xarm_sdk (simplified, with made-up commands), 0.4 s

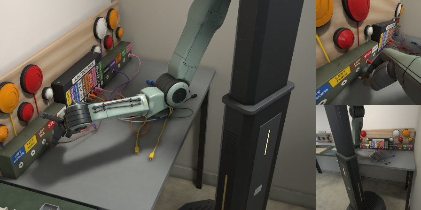R 359 531 73, 34 37 -86, 74 -68 0, 1, tips 19 42 149, 22 69 151, 8 54 76, -14 52 68. Base. Camera -670 940 880, 63 -56 -54, -67 -74 -1
arm.set_servo_cartesian([358.6, 531.4, 72.6, 179.9, -30.6, 47.5])
arm.set_gripper_position(4)
arm.move_thumb(18.9, 41.9, 149.1)
arm.move_index(22.0, 69.1, 151.0)
arm.move_middle(8.1, 54.0, 75.8)
arm.move_ring(-14.2, 52.1, 67.5)
base.move(0.0, 0.0, 0.0)

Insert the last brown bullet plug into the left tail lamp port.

arm.set_servo_cartesian([367.0, 523.8, 71.8, 180.0, -30.4, 30.4])
arm.set_gripper_position(0)
arm.move_thumb(21.8, 53.8, 145.1)
arm.move_index(23.4, 56.4, 146.8)
arm.move_middle(8.1, 53.2, 75.9)
arm.move_ring(-14.3, 52.2, 67.6)
